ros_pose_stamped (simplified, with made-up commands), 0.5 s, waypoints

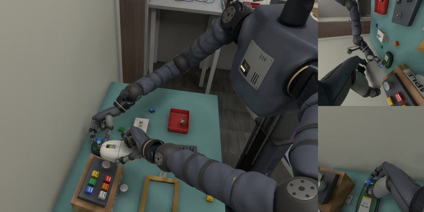R 624 -74 55, 25 73 -63, 95 -33 0, 12, tips 16 28 124, 16 66 125, 6 45 62, -10 43 56, -22 41 51. L 558 65 154, 75 -27 -60, 33 94 0, 45, tips 16 -4 125, 15 -85 125, 6 -45 62, -10 -43 56, -22 -42 51. Camera 604 555 797, -23 -70 -68, -97 25 6
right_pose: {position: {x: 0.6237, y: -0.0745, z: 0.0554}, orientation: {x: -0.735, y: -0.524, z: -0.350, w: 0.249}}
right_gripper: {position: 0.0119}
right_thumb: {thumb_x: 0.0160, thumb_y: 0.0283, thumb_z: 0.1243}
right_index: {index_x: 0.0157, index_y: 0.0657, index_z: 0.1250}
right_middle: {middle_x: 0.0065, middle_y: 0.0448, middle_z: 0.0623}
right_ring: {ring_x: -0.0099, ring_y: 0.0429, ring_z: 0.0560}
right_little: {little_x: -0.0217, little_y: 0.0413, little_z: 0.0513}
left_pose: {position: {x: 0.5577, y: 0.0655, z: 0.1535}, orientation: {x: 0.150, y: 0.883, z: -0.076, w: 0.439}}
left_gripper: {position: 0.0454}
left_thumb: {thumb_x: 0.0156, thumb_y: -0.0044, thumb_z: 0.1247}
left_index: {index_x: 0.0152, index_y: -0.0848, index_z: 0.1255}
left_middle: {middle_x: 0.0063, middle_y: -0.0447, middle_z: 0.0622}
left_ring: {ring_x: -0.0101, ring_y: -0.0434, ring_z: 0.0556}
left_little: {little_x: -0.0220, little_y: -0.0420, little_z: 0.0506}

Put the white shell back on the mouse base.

right_pose: {position: {x: 0.6234, y: -0.0746, z: 0.0406}, orientation: {x: -0.737, y: -0.524, z: -0.348, w: 0.249}}
right_gripper: {position: 0.0000}
right_thumb: {thumb_x: 0.0161, thumb_y: 0.0391, thumb_z: 0.1215}
right_index: {index_x: 0.0170, index_y: 0.0552, index_z: 0.1222}
right_middle: {middle_x: 0.0065, middle_y: 0.0448, middle_z: 0.0622}
right_ring: {ring_x: -0.0100, ring_y: 0.0432, ring_z: 0.0558}
right_little: {little_x: -0.0213, little_y: 0.0413, little_z: 0.0512}
left_pose: {position: {x: 0.5580, y: 0.0655, z: 0.1532}, orientation: {x: 0.150, y: 0.883, z: -0.076, w: 0.439}}
left_gripper: {position: 0.0301}
left_thumb: {thumb_x: 0.0167, thumb_y: -0.0204, thumb_z: 0.1246}
left_index: {index_x: 0.0163, index_y: -0.0690, index_z: 0.1245}
left_middle: {middle_x: 0.0063, middle_y: -0.0448, middle_z: 0.0622}
left_ring: {ring_x: -0.0102, ring_y: -0.0437, ring_z: 0.0554}
left_little: {little_x: -0.0216, little_y: -0.0420, little_z: 0.0507}
